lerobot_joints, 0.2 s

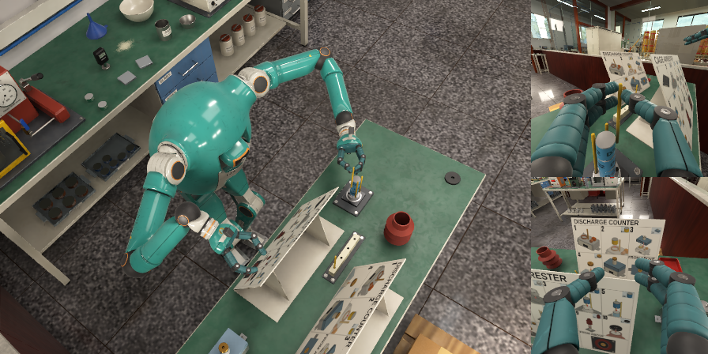R joints 40 71 25 131 -119 83 -58, 519 -344 336, 89 13 -44, 15 -99 1, 42, tips 0 -30 145, 12 30 147, -12 29 146. L joints 48 81 -41 116 -131 -15 -63, 549 164 209, 61 -79 4, -79 -61 0, 2, tips 0 10 146, 12 -9 147, -12 -9 147. Torso joints 423. Base. Camera 938 -711 1531, -39 42 -82, 80 59 -8
{"right_j1.pos": 39.6, "right_j2.pos": 70.6, "right_j3.pos": 24.8, "right_j4.pos": 131.0, "right_j5.pos": -118.5, "right_j6.pos": 83.0, "right_j7.pos": -57.7, "right_grip.pos": 34, "right_thumb_x.pos": 0.0, "right_thumb_y.pos": -30.2, "right_thumb_z.pos": 145.3, "right_index_x.pos": 11.5, "right_index_y.pos": 29.6, "right_index_z.pos": 146.7, "right_middle_x.pos": -11.5, "right_middle_y.pos": 29.1, "right_middle_z.pos": 146.5, "left_j1.pos": 47.6, "left_j2.pos": 81.5, "left_j3.pos": -40.9, "left_j4.pos": 115.9, "left_j5.pos": -131.3, "left_j6.pos": -15.3, "left_j7.pos": -63.2, "left_grip.pos": 2, "left_thumb_x.pos": 0.0, "left_thumb_y.pos": 10.4, "left_thumb_z.pos": 145.6, "left_index_x.pos": 11.5, "left_index_y.pos": -8.7, "left_index_z.pos": 146.8, "left_middle_x.pos": -11.5, "left_middle_y.pos": -8.7, "left_middle_z.pos": 146.6, "t1.pos": 422.9, "forward.pos": 0.0, "left.pos": 0.0, "turn_left.pos": 0.0}

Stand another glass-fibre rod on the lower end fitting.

{"right_j1.pos": 39.7, "right_j2.pos": 70.6, "right_j3.pos": 24.7, "right_j4.pos": 131.1, "right_j5.pos": -118.6, "right_j6.pos": 82.9, "right_j7.pos": -57.7, "right_grip.pos": 33, "right_thumb_x.pos": 0.0, "right_thumb_y.pos": -30.7, "right_thumb_z.pos": 145.3, "right_index_x.pos": 11.5, "right_index_y.pos": 29.7, "right_index_z.pos": 146.7, "right_middle_x.pos": -11.5, "right_middle_y.pos": 29.2, "right_middle_z.pos": 146.4, "left_j1.pos": 47.6, "left_j2.pos": 81.5, "left_j3.pos": -41.0, "left_j4.pos": 115.7, "left_j5.pos": -131.3, "left_j6.pos": -15.5, "left_j7.pos": -63.1, "left_grip.pos": 0, "left_thumb_x.pos": 0.0, "left_thumb_y.pos": 4.3, "left_thumb_z.pos": 142.9, "left_index_x.pos": 11.5, "left_index_y.pos": -3.9, "left_index_z.pos": 145.0, "left_middle_x.pos": -11.5, "left_middle_y.pos": -4.5, "left_middle_z.pos": 145.0, "t1.pos": 422.9, "forward.pos": 2.4, "left.pos": -28.4, "turn_left.pos": 4.4}
